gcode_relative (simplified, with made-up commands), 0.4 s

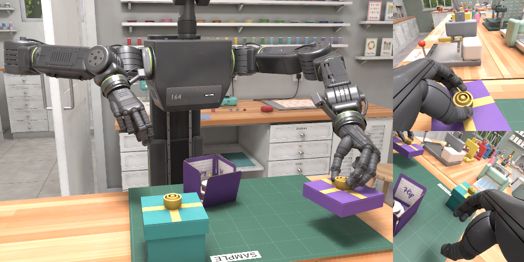R 502 -252 1053, 11 22 -97, 99 9 14, 45, tips 12 10 105, 20 68 106, 6 68 105, -8 33 56, -18 33 50. L 759 75 1012, 21 -59 -78, -97 -19 -11, 23, tips 13 -20 105, 20 -56 106, 5 -56 105, -9 -35 48, -18 -35 44. Base. Camera 1265 -398 1271, -91 32 -25, 34 94 0

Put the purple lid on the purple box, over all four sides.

T1 G91 G1 X0.0 Y0.0 Z0.0 A0.0 B0.0 C0.0 S45.5
T2 G91 G1 X-56.6 Y-54.7 Z28.8 A0.0 B2.8 C0.1 S8.4
